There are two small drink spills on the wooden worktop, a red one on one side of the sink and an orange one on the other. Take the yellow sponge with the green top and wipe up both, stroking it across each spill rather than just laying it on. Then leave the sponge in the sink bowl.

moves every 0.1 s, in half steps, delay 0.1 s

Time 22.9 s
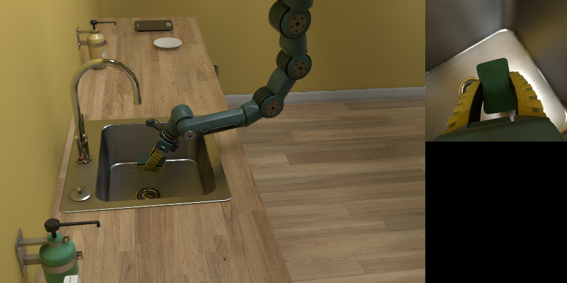C532 R451750609449586507512500599050e554685612

R485556503
R489542502
R491530501
R497516502
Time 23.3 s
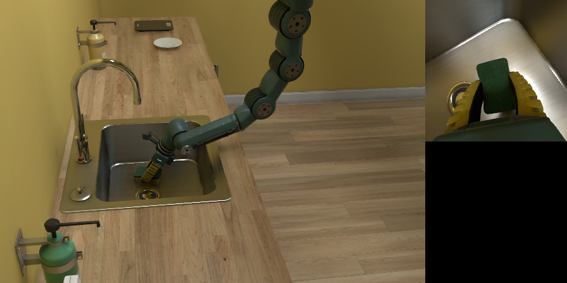C532 R447762608449586506512500599050e547686610

R499506503
hold
hold
R500500500500500500528
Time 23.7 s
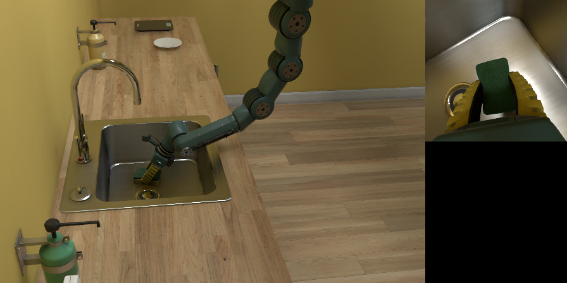C532 R447763609449586506512500599050e546686610

hold
hold
hold
hold
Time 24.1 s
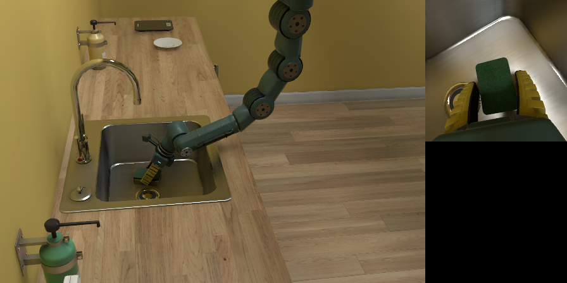C532 R447763609449586506512500599077e546686610

hold
R501496502500500500505
R508474502
R518448502500500500508
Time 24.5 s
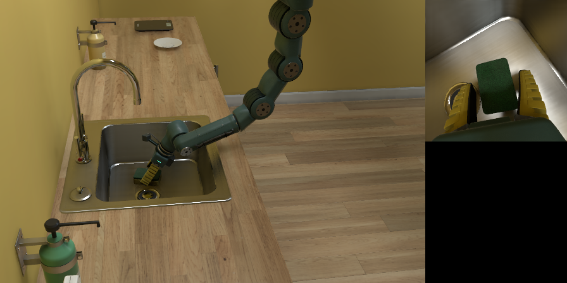C532 R448760609448585506512500599083e548686610

R529428504
R535412505
R541406507501502497500
R545408506499502496500
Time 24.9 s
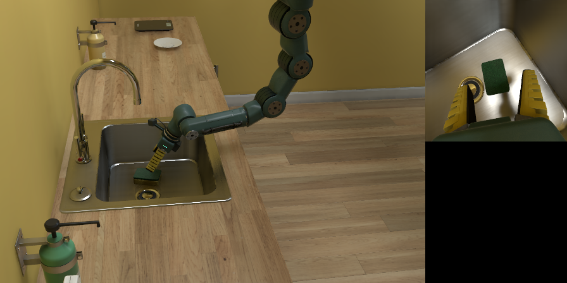C532 R454745610448585506512500599090e556686613

R547410505498500494500
R547410505500500493500
R547408505501500494500
R545412506501500494500
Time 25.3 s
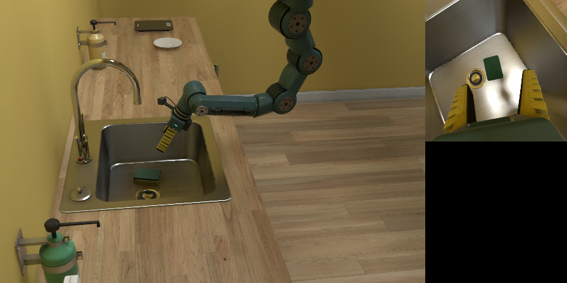C532 R464724611452587506513500599090e565683615

R538432506
R527452504499500496500
R514474503
R503492501
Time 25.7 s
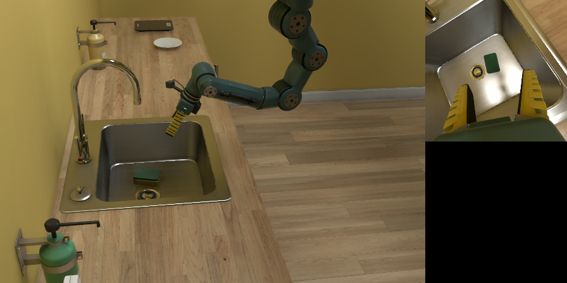C532 R472710612454589506513500599090e570680617

hold
hold
hold
hold
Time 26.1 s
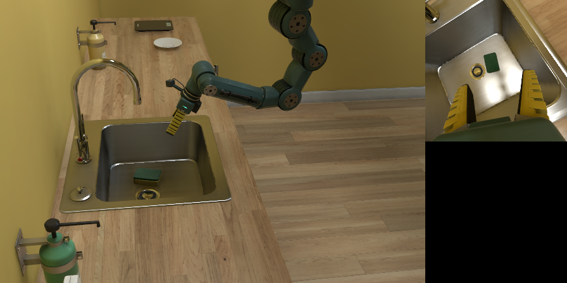C532 R472710612454589506513500599090e569680617

hold
hold
hold
hold
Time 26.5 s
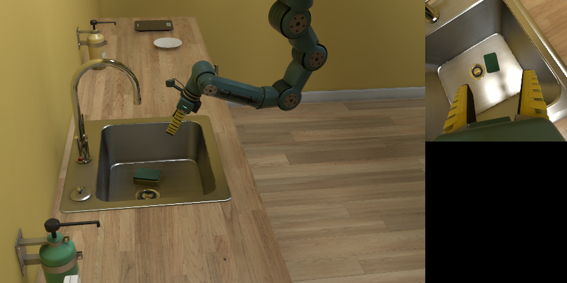C532 R472710612454589506513500599090e569680617

hold
hold
hold
hold
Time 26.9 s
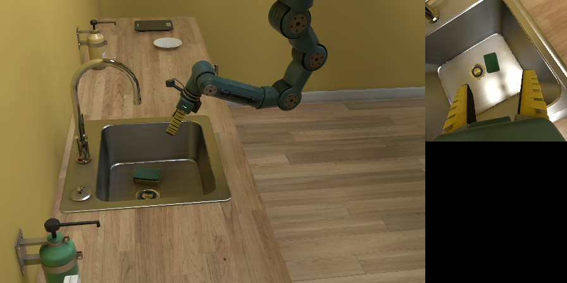C532 R472710612454589506513500599090e569680617

hold
hold
hold
hold
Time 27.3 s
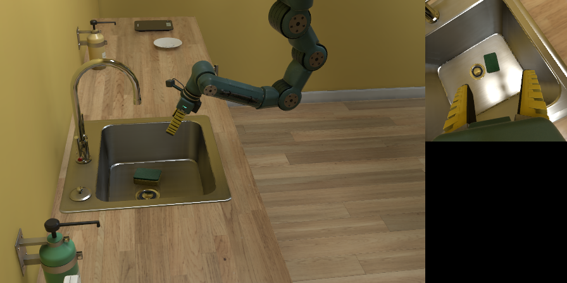C532 R472710612454589506513500599090e569680617

done
